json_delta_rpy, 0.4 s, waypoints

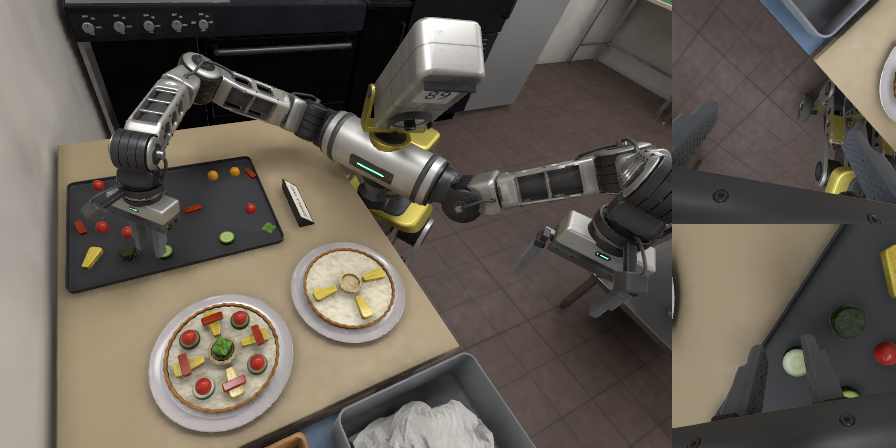R 552 -236 69, 17 4 -98, 23 -97 0, 31. L 292 413 235, 0 0 -100, 0 -100 0, 110. Base. Camera 772 235 675, -61 -27 -74, -54 83 14

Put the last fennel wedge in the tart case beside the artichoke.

{"right": {"position": {"x": 71.1, "y": -108.2, "z": -24.0}, "rotation": {"roll": 1.0, "pitch": -3.9, "yaw": 15.5}}, "left": {"position": {"x": 0.1, "y": -0.1, "z": 0.0}}, "base": {"forward": -0.1, "left": 0.0, "turn_left": 0.0}}
